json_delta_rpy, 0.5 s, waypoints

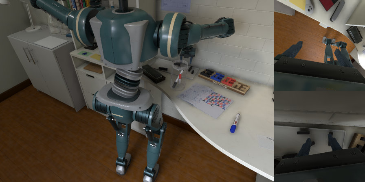R 537 -219 62, 28 2 -96, 10 -100 0, 57. L 313 337 355, 0 0 -100, 0 -100 0, 110. Base. Camera -684 -364 756, 71 33 -63, 38 -92 -5

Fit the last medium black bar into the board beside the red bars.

{"right": {"position": {"x": 25.0, "y": 67.1, "z": -7.8}, "rotation": {"roll": 0.3, "pitch": -3.3, "yaw": -12.4}}, "left": {"position": {"x": 0.0, "y": 0.1, "z": -0.1}}, "base": {"forward": 0.0, "left": 0.1, "turn_left": 0.0}}
